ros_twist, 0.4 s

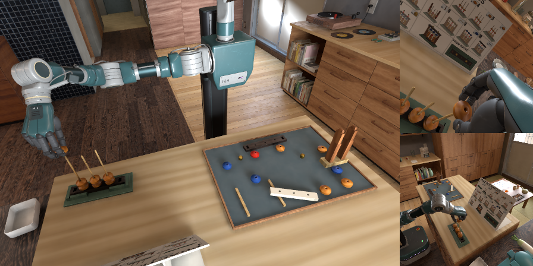R 394 -669 1014, 2 0 -100, 100 -8 2, 29, tips 15 23 125, 24 67 126, 6 67 126, -10 40 64, -22 39 57. Base. Camera 980 -398 1444, -74 20 -64, 30 95 -6

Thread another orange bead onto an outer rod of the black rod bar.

twist: {linear: {x: 0.001, y: 0.002, z: -0.061}, angular: {x: 0.00, y: 0.00, z: 0.00}}
gripper: {position: 0.025}
thumb: {thumb_x: 0.000, thumb_y: 0.000, thumb_z: 0.000}
index: {index_x: 0.000, index_y: 0.000, index_z: 0.000}
middle: {middle_x: 0.000, middle_y: 0.000, middle_z: 0.000}
ring: {ring_x: 0.000, ring_y: 0.000, ring_z: 0.000}
little: {little_x: 0.000, little_y: 0.000, little_z: 0.000}
cmd_vel: {linear: {x: 0.000, y: 0.000}, angular: {z: 0.000}}
